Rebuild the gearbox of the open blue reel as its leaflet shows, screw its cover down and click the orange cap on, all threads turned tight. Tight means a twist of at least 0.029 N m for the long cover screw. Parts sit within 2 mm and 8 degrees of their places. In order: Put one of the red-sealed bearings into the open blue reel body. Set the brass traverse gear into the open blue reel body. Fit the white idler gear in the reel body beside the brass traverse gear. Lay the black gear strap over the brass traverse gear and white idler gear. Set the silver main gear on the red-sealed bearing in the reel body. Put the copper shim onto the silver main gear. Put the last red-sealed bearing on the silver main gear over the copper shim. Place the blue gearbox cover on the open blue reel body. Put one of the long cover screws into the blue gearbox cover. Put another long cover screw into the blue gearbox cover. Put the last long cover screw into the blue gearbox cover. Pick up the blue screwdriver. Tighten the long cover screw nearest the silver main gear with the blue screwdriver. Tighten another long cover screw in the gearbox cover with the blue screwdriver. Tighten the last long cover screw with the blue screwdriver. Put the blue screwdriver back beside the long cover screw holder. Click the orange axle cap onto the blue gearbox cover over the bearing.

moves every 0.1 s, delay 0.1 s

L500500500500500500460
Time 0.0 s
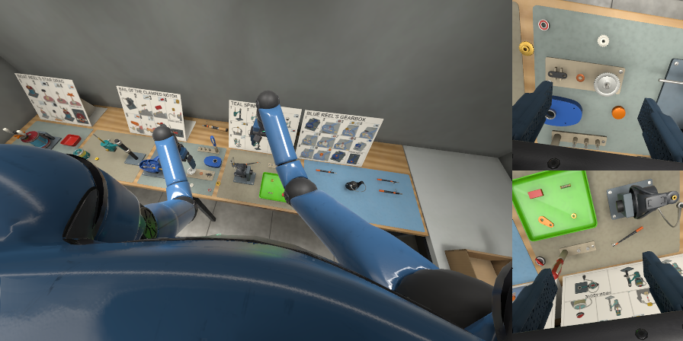C561 R510655371500600500402500521094e535620299 L408689365500600500402500521094e437642291

R502503498 L504501497500500500460
R504507496 L510503493500500500460
R509515492 L520507486
R516523488 L531510478500500500460
R522529483 L538513473500500500460
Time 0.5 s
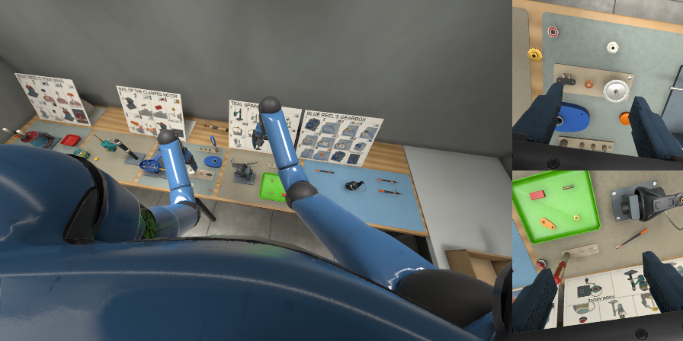C561 R513660369500600500402500521094e536623297 L414692360500600500402500521066e440644287

R525530479 L541514472500500500474
R528528476 L542514471
R529526475 L542515471
R528524477 L541515471
R525523479 L541515472
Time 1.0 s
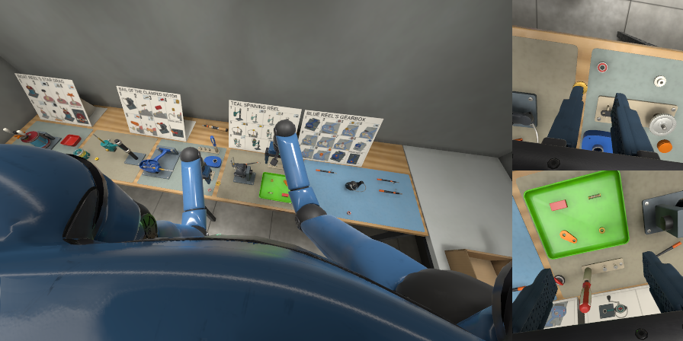C561 R528675357500600500402500521094e544635283 L437700344499600500402499521032e449649268

R520519484 L541515472
R513513490 L541515472
R506507495 L541515472
L541515472
L540515472
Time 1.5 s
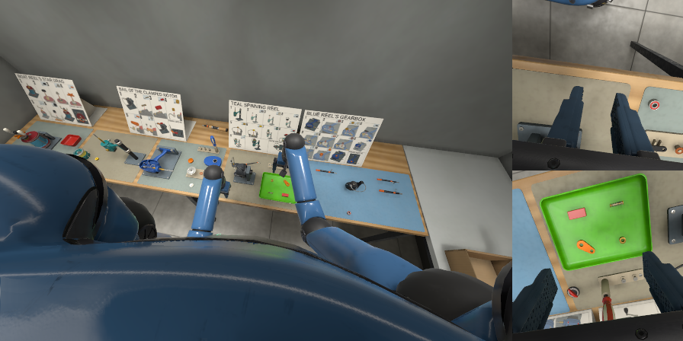C561 R535683350500600500402500521094e549641274 L460708329499600500402499521032e450649251

L539514474
L532511479
L522508485
R501500500 L512504492
hold
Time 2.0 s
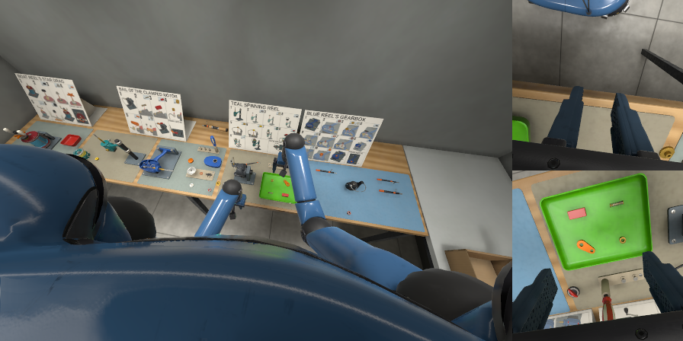C561 R535683351500600500402500521094e549641274 L477714317499600500402499521032e444648245

hold
hold
L500500500
B501501500
B504507501
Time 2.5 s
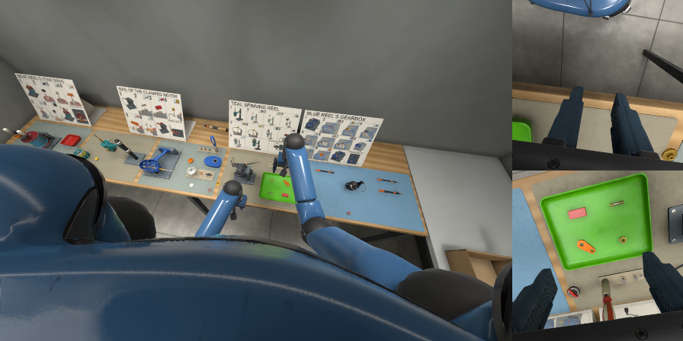C561 R536683351500600500402500521094e549641274 L477714317500600500402500521032e444648245

B509518502
B515530503
B520540505
B524548506
B526552506
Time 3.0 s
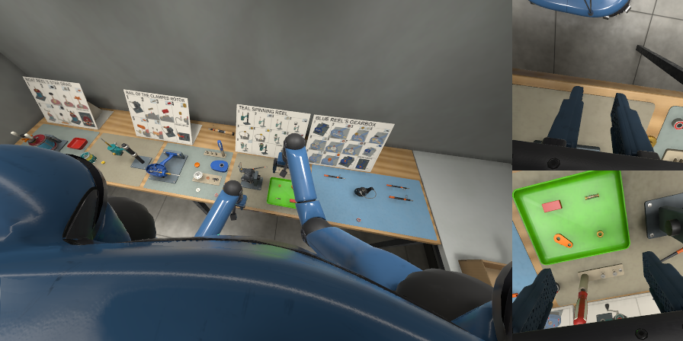C561 R535683351499600500402499521094e548641275 L476714318499600500402499521032e442648246

B527554506
B527553506
B525549506
B522543505
B518535504
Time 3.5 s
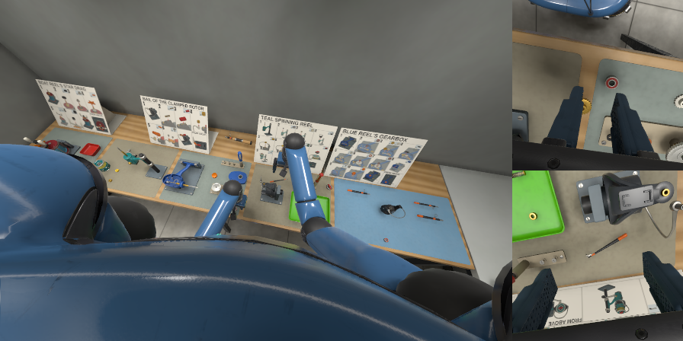C561 R536683350500600500402500521094e552641271 L478714317500600500402500521032e447648243

B513525503
B507514502
hold
hold
hold
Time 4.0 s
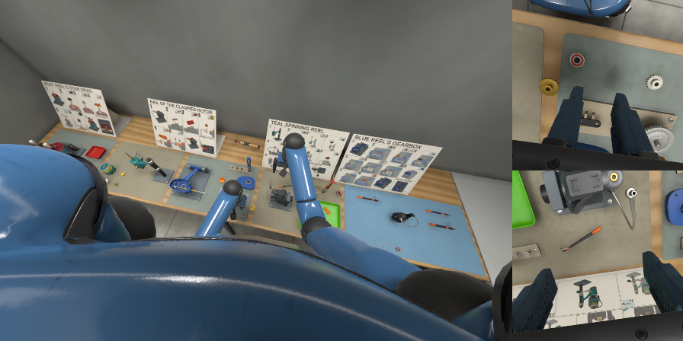C561 R536683350500600500402500521094e550641273 L478715316500600500402500521032e445648244

hold
hold
hold
L502502498 B500500500
L507502492
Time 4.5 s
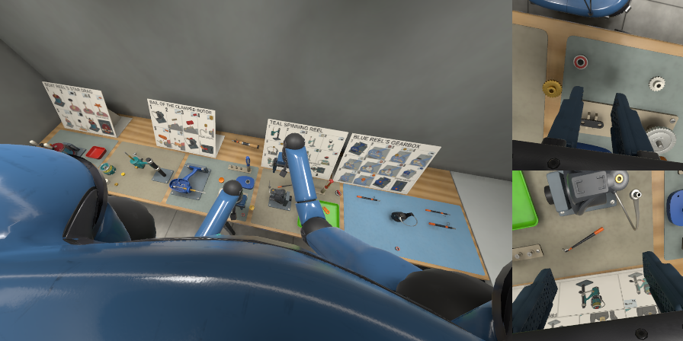C561 R536683350500600500402500521094e550641273 L478715317500600500402500521032e445648244

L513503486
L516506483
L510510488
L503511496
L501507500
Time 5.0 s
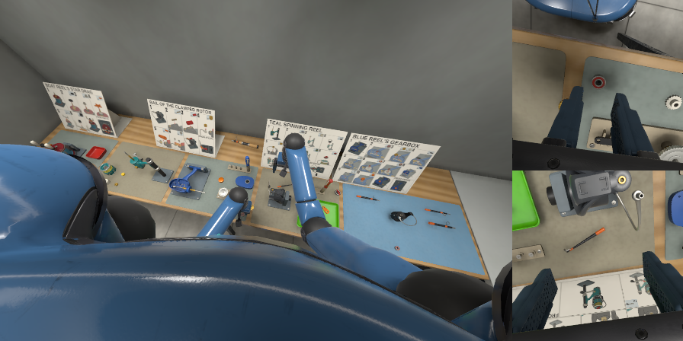C561 R535683351500600500402500521094e549641274 L482718311499600500402499521032e441647244

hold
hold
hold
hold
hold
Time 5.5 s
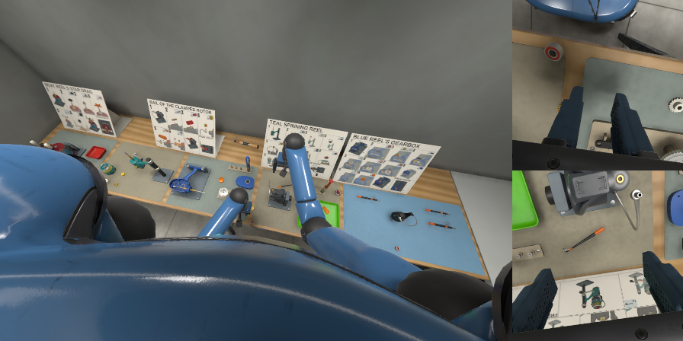C561 R536683351500600500402500521094e549641274 L483719311500600500402500521032e441647244

hold
hold
R507500498 L501497496
R517500496 L504494491
R530499493 L511490484499500500500
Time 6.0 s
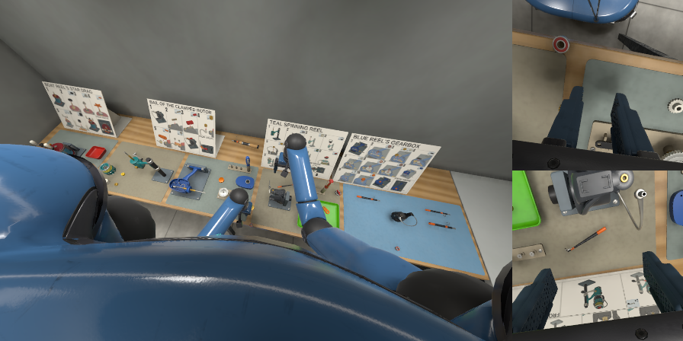C561 R538683350500600500402500521094e550641273 L484719309500600500402500521032e441647243

R541500490 L517489478
R548500489 L521496476
R551500489 L521504478
R551500489 L514509486501501500500
R550500489 L505510494
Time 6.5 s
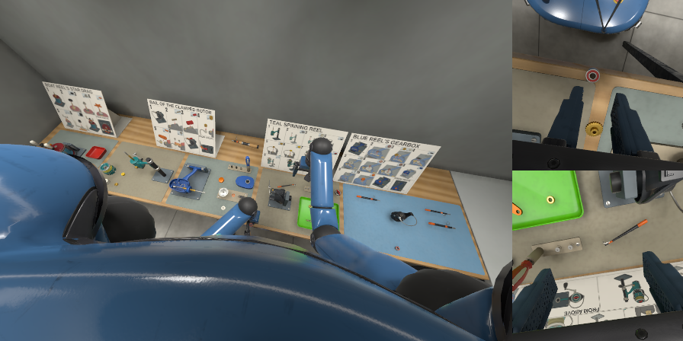C561 R562683345499600500402499521094e557643268 L493717299500600500402500521032e436647245

R550500489 L501506498500500499500
R550499489
R551499489
R550500489 L500500500
R548500489
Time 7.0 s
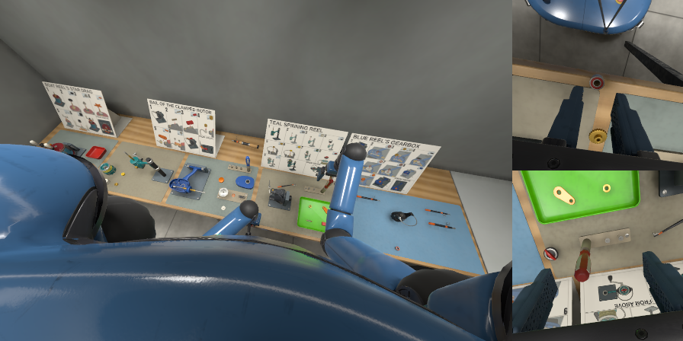C561 R588683339499600500402499521094e565644265 L494719298500600500402500522032e435647245

R544500490
R533500493
R520499496
R509499498
hold
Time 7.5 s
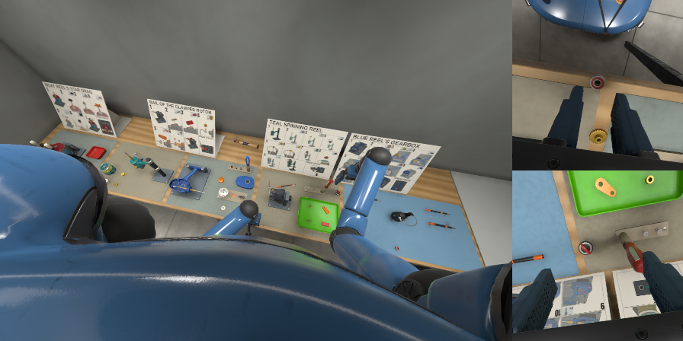C561 R609683335500600500402500521094e572643266 L494719298500600500402500522032e435647245

hold
hold
R500500500
L500503499
L500509498
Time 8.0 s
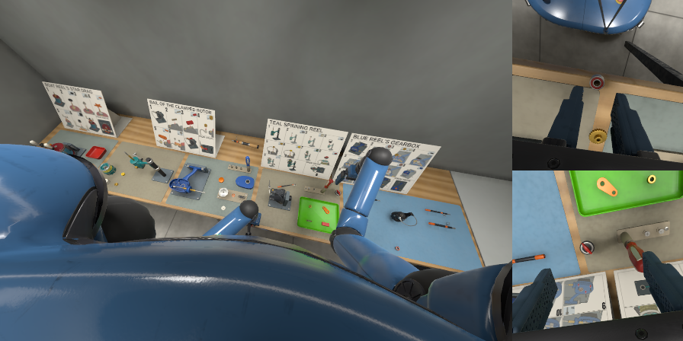C561 R609683335500600500402500521094e572643266 L494719298500600500402500522032e435647245

L500516498
L500522499
L500521499
L501514499
L500508500
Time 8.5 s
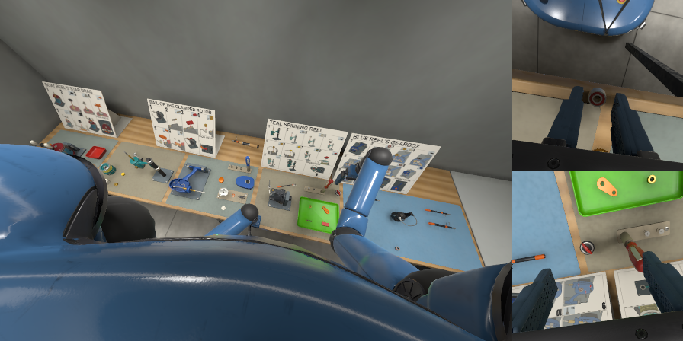C561 R609683335500600500402500521094e572643266 L494729297500600500402500522032e436647246

L500503500
hold
hold
L499499500500500500482
hold
L500500500
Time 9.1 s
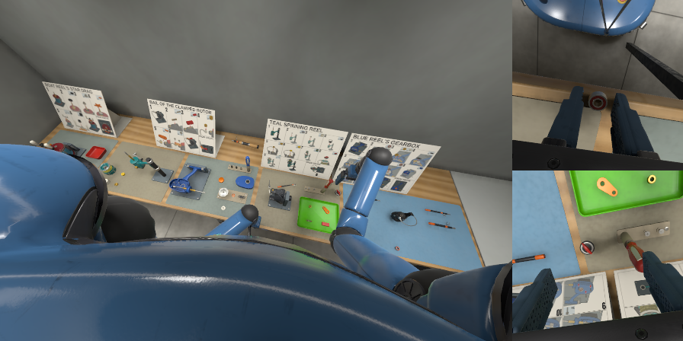C561 R609683335500600500402500521094e572643266 L494730297500600500402500522032e437647246

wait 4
L500500500500500500495
hold
hold
L499492500500499500500
L495483502500498500500
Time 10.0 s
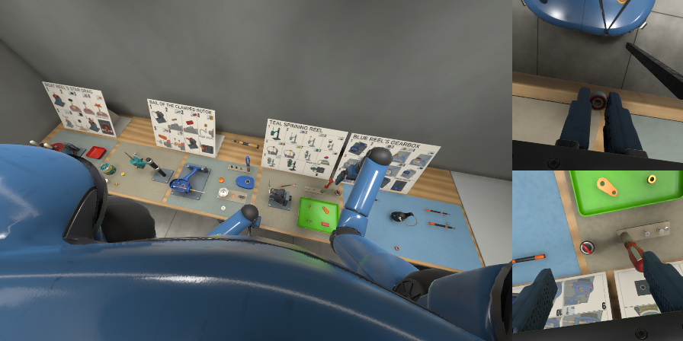C561 R609683335500600500402500521094e572643266 L494730297500600500402500522019e437647247

L483478509500496500500
L471477516500493500500
L463479520500492501500
L459482522501491501500
L458483523501491501500
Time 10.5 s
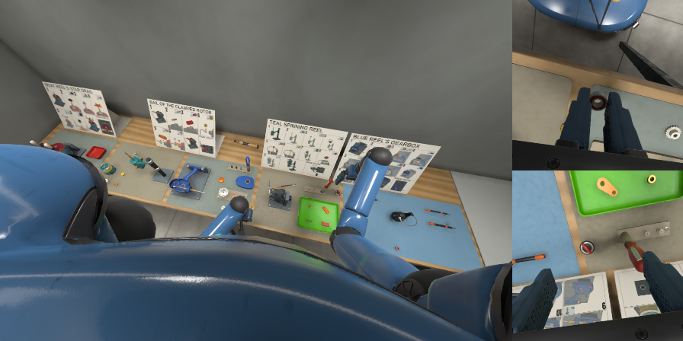C561 R609683335500600500402500521094e572643266 L482719303501600500401501512019e437646239

L457484523500491501500
L457485523500491501500
L457486523500492501500
L456486524500492501500
L456487524500491501500
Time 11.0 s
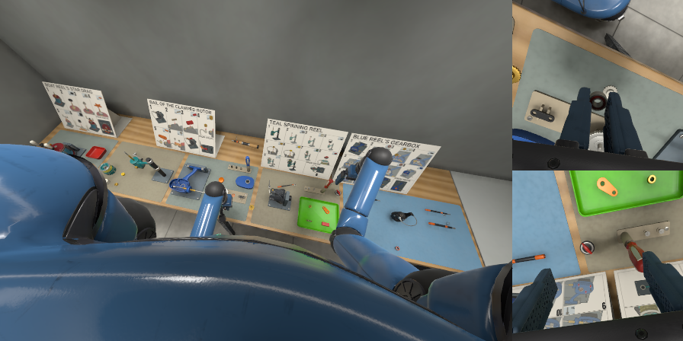C561 R609683335500600500402500521094e572643266 L459711315501600500400501495019e447646236

L456488524500491501500
L456489524500491501500
L455490524500491501500
L455492524500492501500
L455494524500492501500
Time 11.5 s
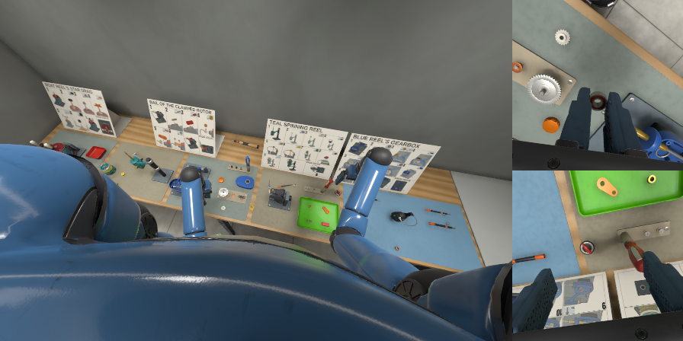C561 R609683335500600500402500521094e572643266 L434704328500600500402500478019e452649251

L455496525500491500500
L455498525500491500500
L456501525500491501500
L458506524500492501500
L463510521500492501500
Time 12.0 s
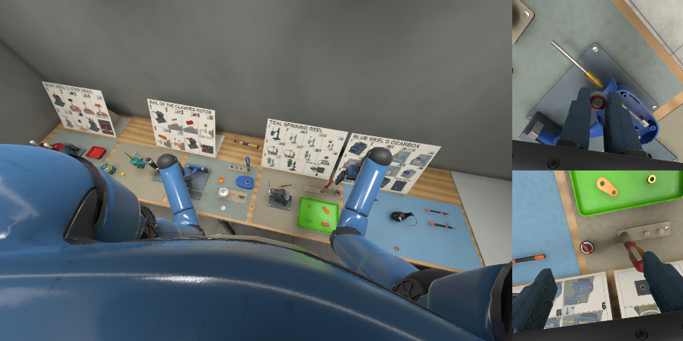C561 R609683335500600500402500521094e572643266 L410703342501600500407500462019e445648270

L475513514501494501500
L487513508501496501500
L495508503
hold
hold
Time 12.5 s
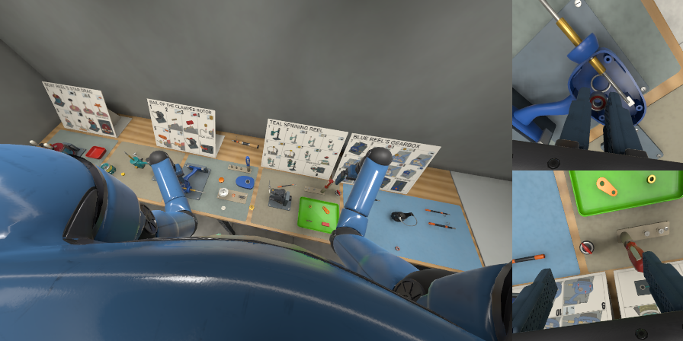C561 R609683335500600500402500521094e572643266 L398709349500600500412500453019e438646280

hold
L501504497
L501509495
L500510496
L500509498
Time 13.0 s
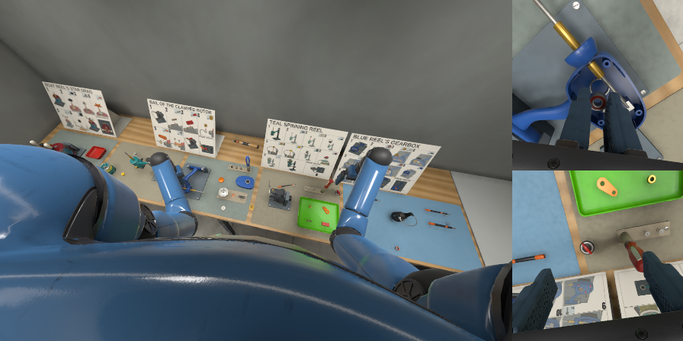C561 R609683335500600500402500521094e572643266 L398711348500600500411500453019e439646279

L500507499
L500505500
hold
hold
hold
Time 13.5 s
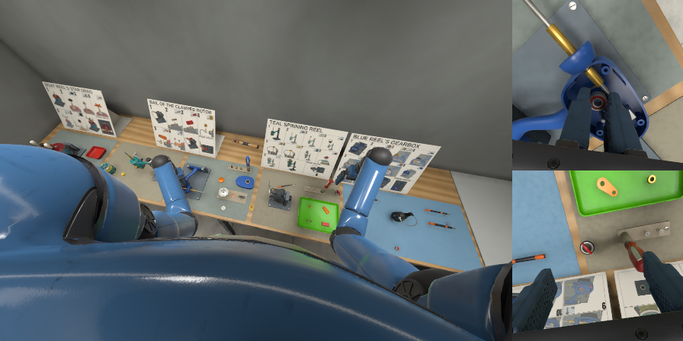C561 R609683335500600500402500521094e572643266 L398715347499600500411500453019e439646279

L500500499500500499510
L500500499500500499505
L500499500500500500500
hold
hold
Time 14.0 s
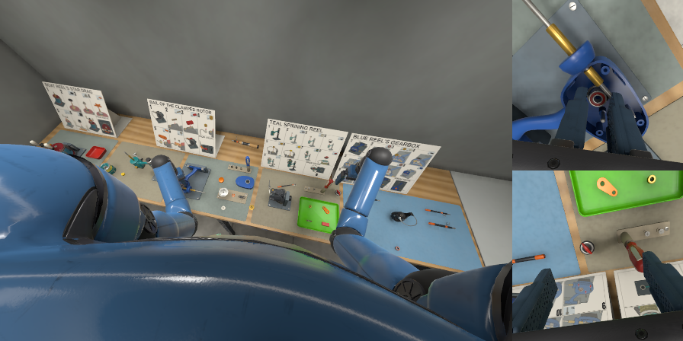C561 R609683335500600500402500521094e572643266 L398714347500600500411500453029e438646279

hold
hold
hold
L500496500
L501487500
L510480498500500500503
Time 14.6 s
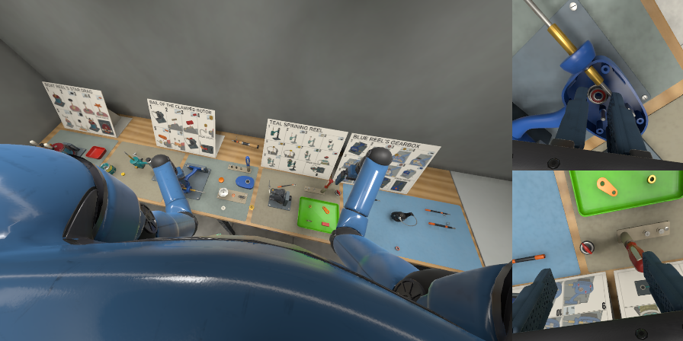C561 R609683335500600500402500521094e572643266 L398714347500600500411500453024e438646279

L524477496
L537479494
L546484491
L550490490
L551494489
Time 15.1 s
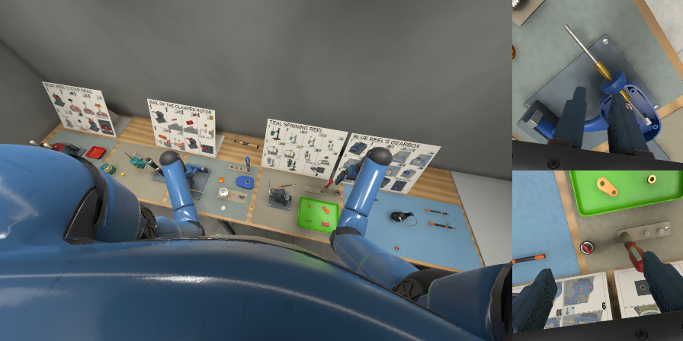C561 R609683335500600500402500521094e572643266 L416702344500600500411500454027e445648271

L550498488
L550500487
L550502486
L550504486
L550506486
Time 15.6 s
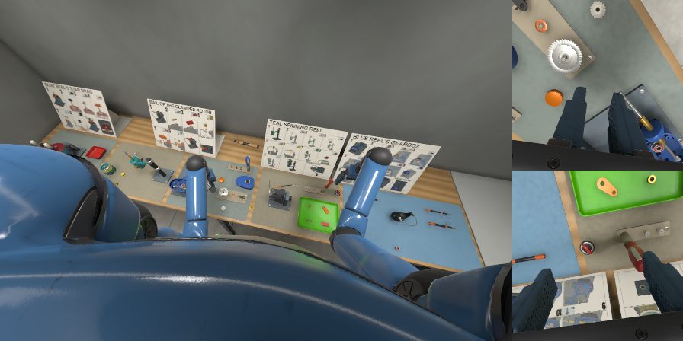C561 R609683335500600500402500521094e572643266 L444702337499600500411500453027e451649259

L549508485
L549510485
L549512485
L549513485
L548515485
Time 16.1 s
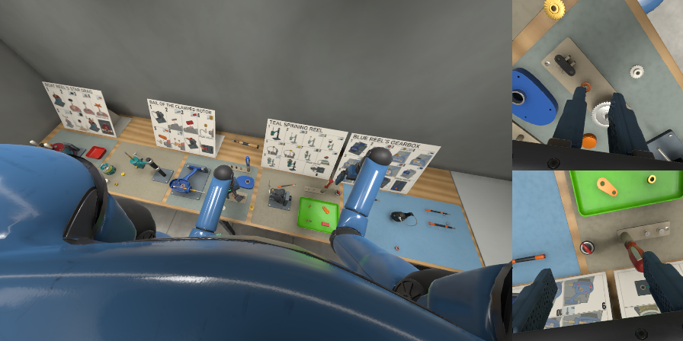C561 R609683335500600500402500521094e572643266 L471707329499600500411499454027e449649252

L547517486
L545518487
L536518489
L523516493
L512511497
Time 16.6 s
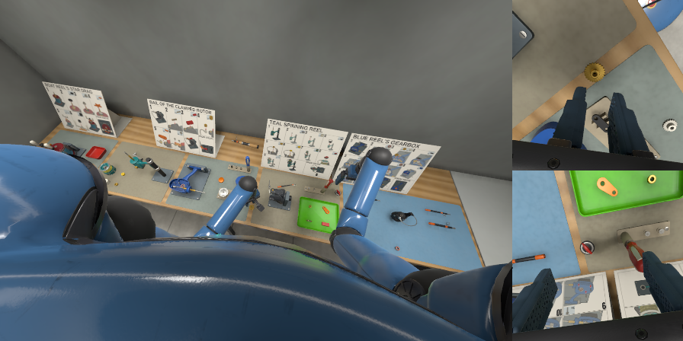C561 R609683335500600500402500521094e572643266 L493716322499600500411499454027e448649256

hold
hold
L500500500
hold
L500503499
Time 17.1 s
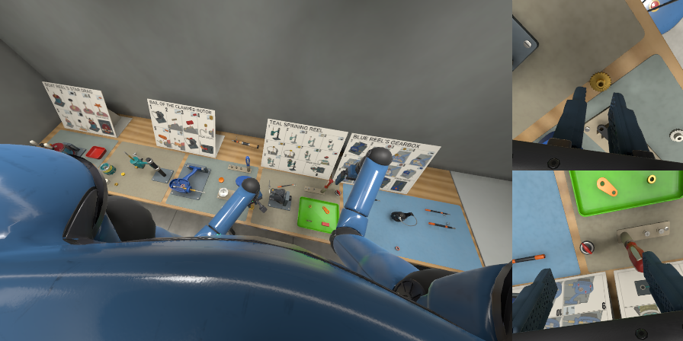C561 R609683335500600500402500521094e572643266 L495718322500600500412500453027e449649257

L499509498
L498517498
L498522498
L499521499
L500515500
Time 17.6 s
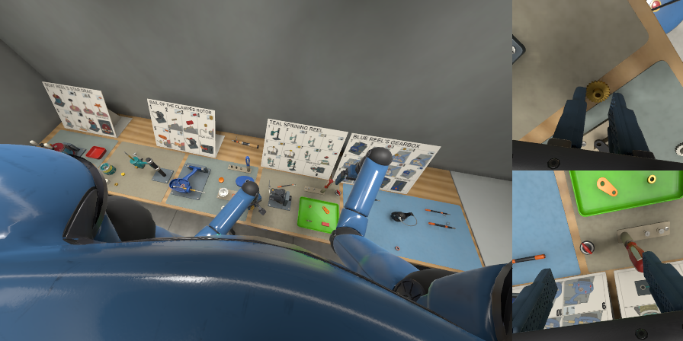C561 R609683335500600500402500521094e572643266 L494726321500600500411500453027e449649257

L500508500
hold
L500500500
L500500500500500500482
hold
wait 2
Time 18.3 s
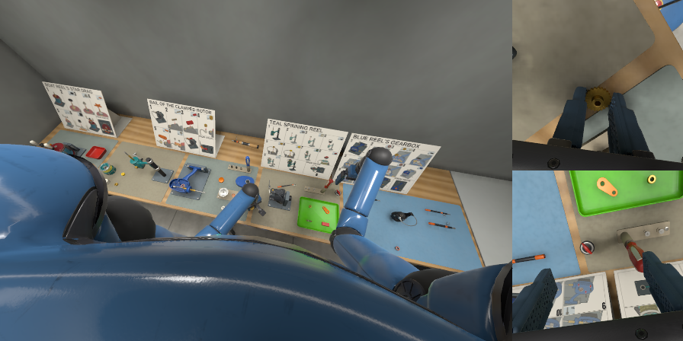C561 R609683335500600500402500521094e572643266 L494730321500600500411500453027e450649258

hold
hold
L500500500500500500496
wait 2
L499491500
L496483501500499500500
L483479504500498500500
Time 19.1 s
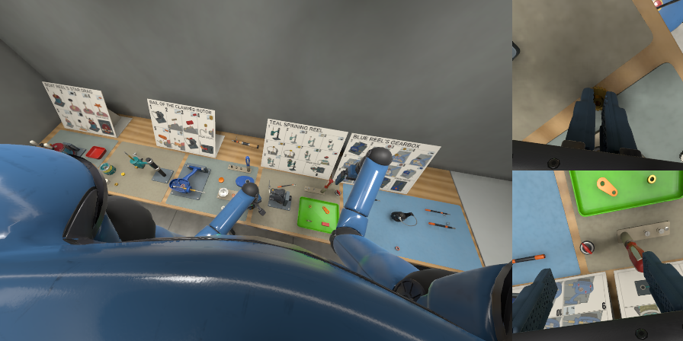C561 R609683335500600500402500521094e572643266 L494727321500600500412500453012e450649257

L468478508500497500500
L459478511500496500500
L455481512500495501500
L453483513500495501500
L452485513500496501500
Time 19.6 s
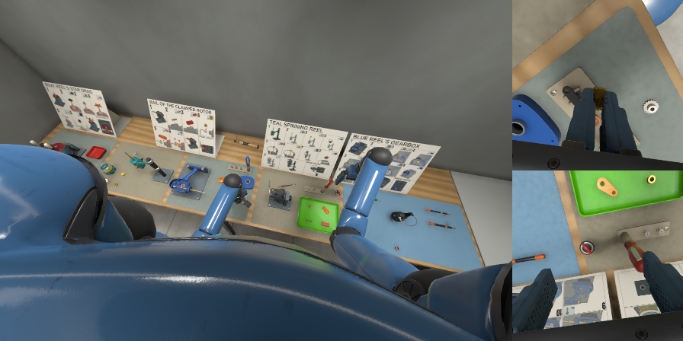C561 R609683335500600500402500521094e572643266 L474716326501600500415501447012e448649252

L452486513500496501500
L452486514500495501500
L452487515500495501500
L451488514500496501500
L451489515500496501500
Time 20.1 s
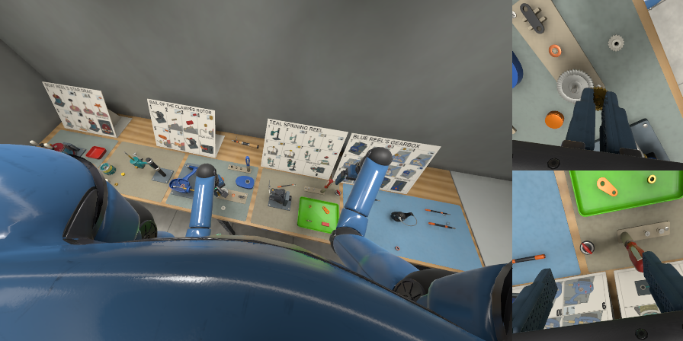C561 R609683335500600500402500521094e572643266 L448708334501600500420501440012e451649253

L451491515500496501500
L450493515500496501500
L450494515500495501500
L450495515500495501500
L450498515500496501500
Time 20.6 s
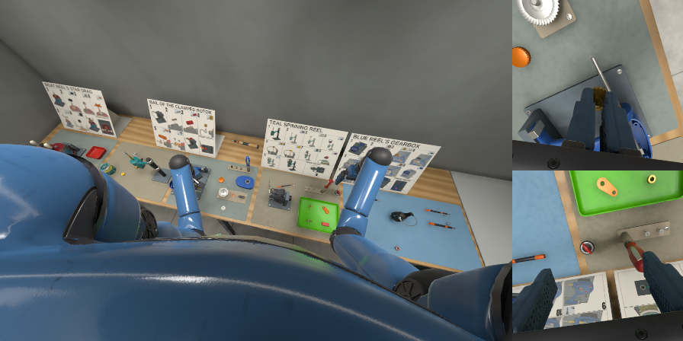C561 R609683335500600500402500521094e572643266 L421704341500600500426500433012e448649265

L450500515500496500500
L451502514500496500500
L453505513500496501500
L457507512500496501500
L469509509500497501500
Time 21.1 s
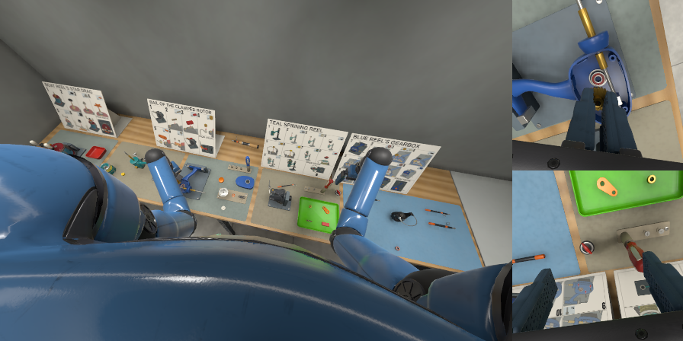C561 R609683335500600500402500521094e572643266 L394705349500600500431500428012e438646280

L481509505500498501500
L492505502
hold
hold
hold
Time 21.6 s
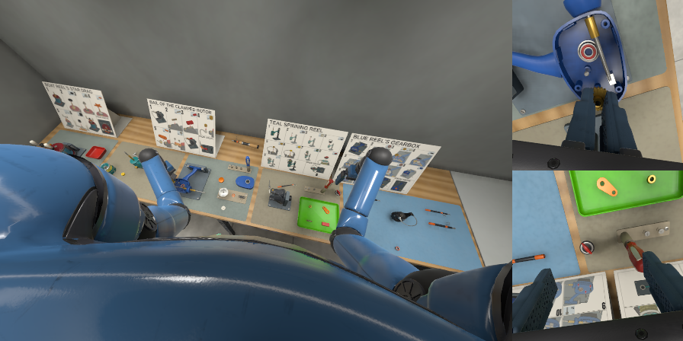C561 R609683335500600500402500521094e572643266 L387708351500600500433500426012e432643286

hold
L499505500
L499510500
L500510500
L500509500
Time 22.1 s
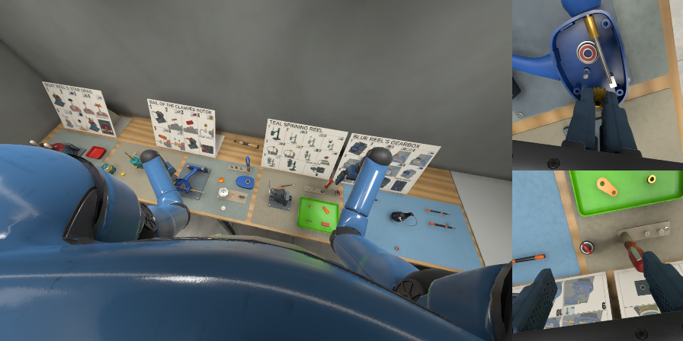C561 R609683335500600500402500521094e572643266 L387711351500600499433500426012e432643286

L500508500501500500500
L500505500
L500502500
L500501500
hold
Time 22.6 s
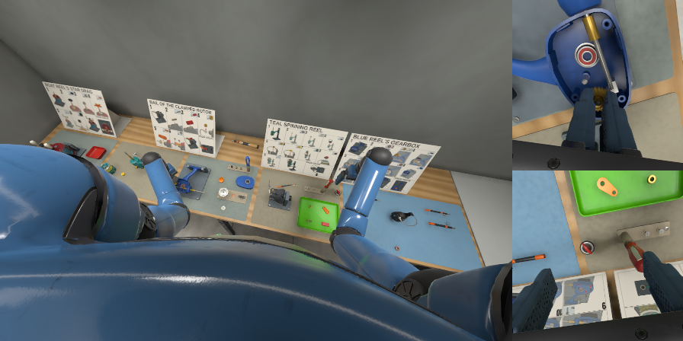C561 R609683335500600500402500521094e572643266 L386714351500600500433500426012e432643286

hold
L500499500500500500510
L500499500500500500506
hold
hold
L500499500
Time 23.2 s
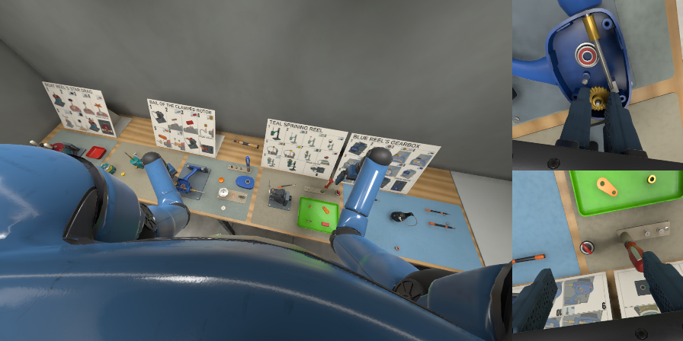C561 R609683335500600500402500521094e572643266 L386714351500600500433500426018e432643286

L501492499
L504485497500500500508
L515481492
L528480485
L538484480
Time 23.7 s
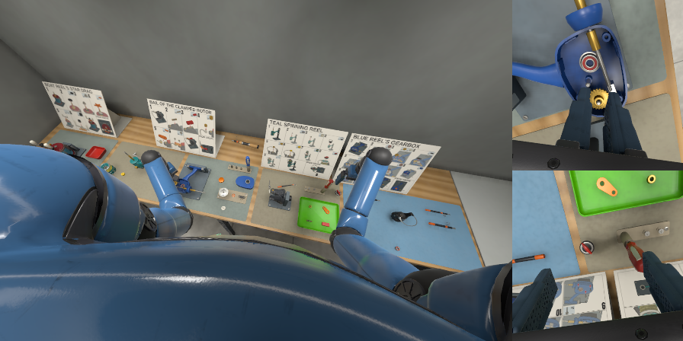C561 R609683334500600500402500521094e572643266 L391708348500600500433500426019e435644283

L544490478
L546495479
L546500479
L546504480
L545507481
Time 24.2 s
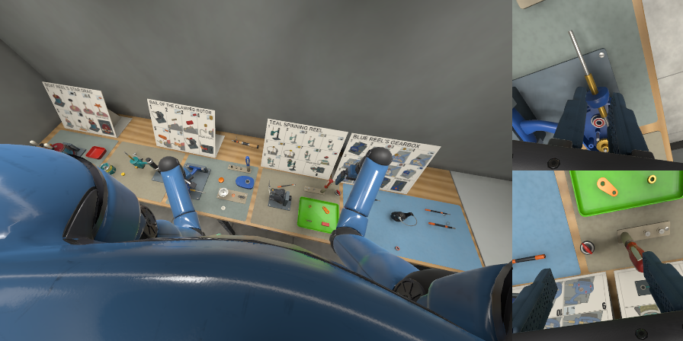C561 R609683335500600500402500521094e572643266 L413704338499600500433500426026e447649266

L545509481
L545511480
L544513480
L543515481
L541517481
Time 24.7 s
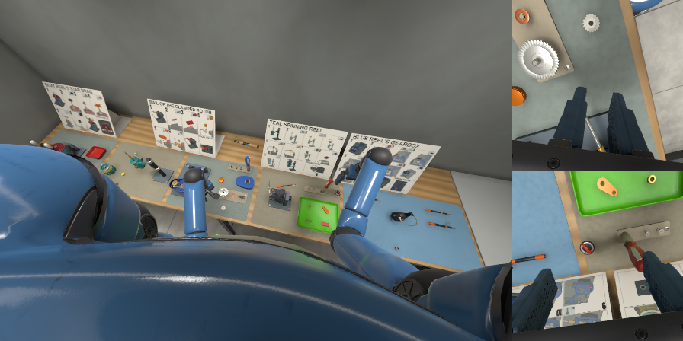C561 R609683335500600500402500521094e572643266 L440710327499600500433500426026e452649249

L536518483
L525516488
L514513493
L506508497
hold
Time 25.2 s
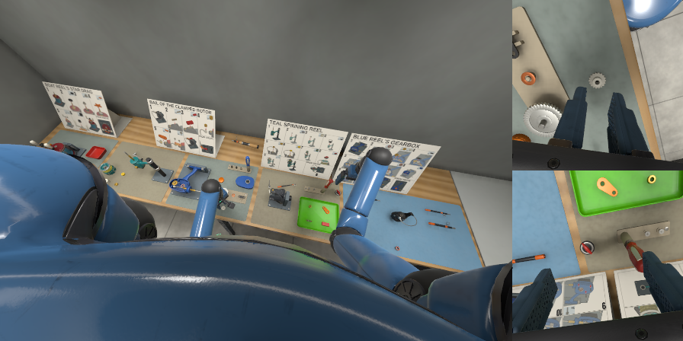C561 R609683335500600500402500521094e572643266 L455718320499600500433500426026e449647241

hold
hold
L500506500
L501513500
L501519500
L500521501
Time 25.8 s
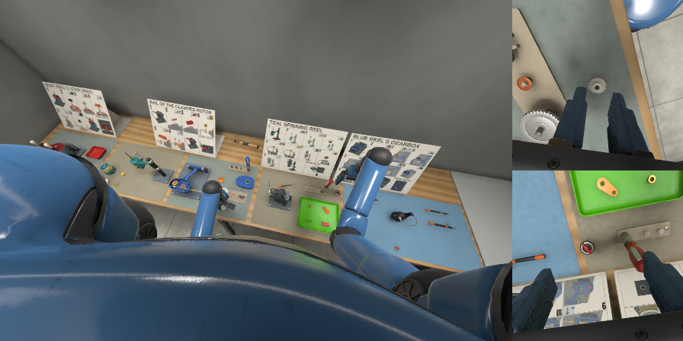C561 R609683335500600500402500521094e572643266 L455721320500600500433500426026e449647241

L500517501
L500511500
L500505499
hold
hold
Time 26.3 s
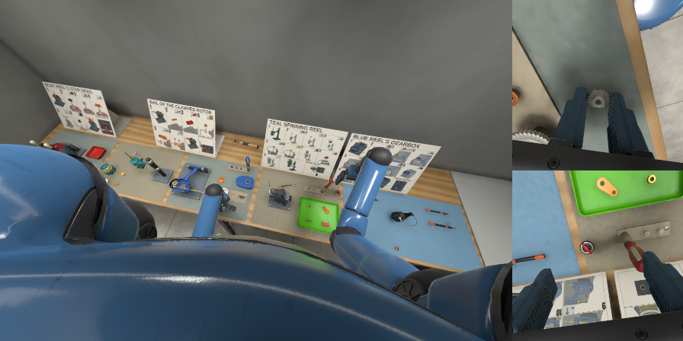C561 R609683335500600500402500521094e572643266 L455729320500600500433500426026e449648243

L500500500500500500483
hold
hold
hold
hold
hold
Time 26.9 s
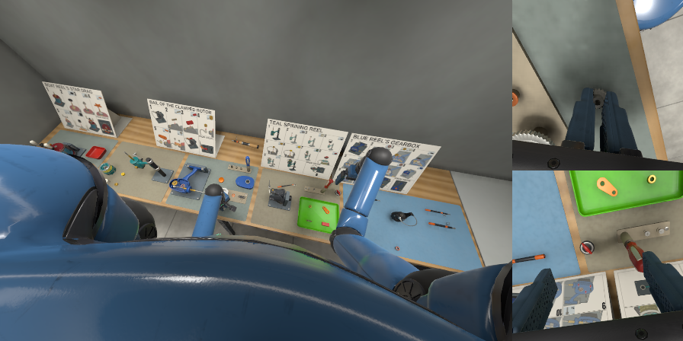C561 R609683335500600500402500521094e572643266 L455729320500600500433500426012e449648243

hold
L500499500500500500496
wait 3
L499492500
L497484501
L489476505
